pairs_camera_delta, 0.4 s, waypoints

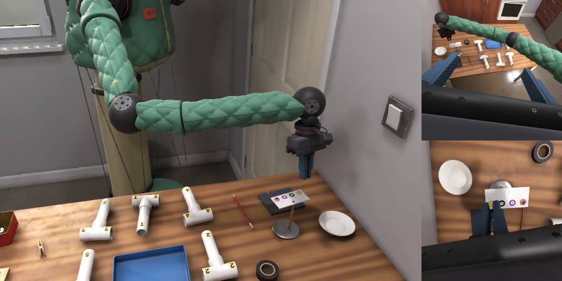R 271 97 968, 5 95 32, -85 21 -49, 6. L 15 -601 1178, -13 87 -48, -99 -7 15, 110. Camera 1590, 0 -86 -51

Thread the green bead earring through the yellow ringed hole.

R: position x=+0 y=+15 z=+15 rotation rx=-4.2 ry=+1.9 rz=-3.8 grip=-1 | L: position x=+0 y=+0 z=+0
